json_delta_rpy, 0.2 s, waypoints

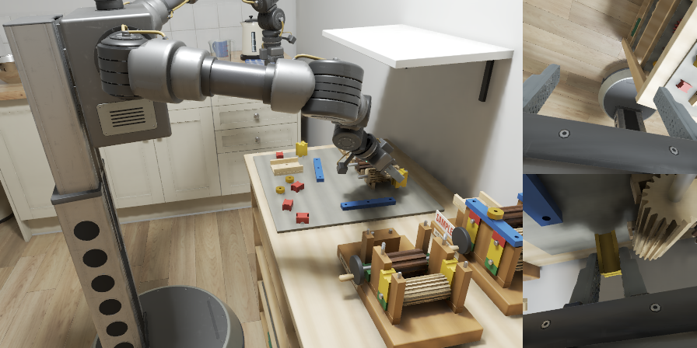R 701 -255 65, 71 -5 -71, 8 100 0, 23. L 552 310 220, 0 0 -100, 0 -100 0, 110. Base. Camera 85 -1048 575, 25 85 -46, 95 -31 -5

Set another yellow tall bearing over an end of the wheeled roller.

{"right": {"position": {"x": -9.2, "y": 0.4, "z": 36.3}, "rotation": {"roll": -0.1, "pitch": 0.1, "yaw": 3.1}, "grip": 0.00}, "left": {"position": {"x": -0.3, "y": 0.2, "z": 0.3}}}
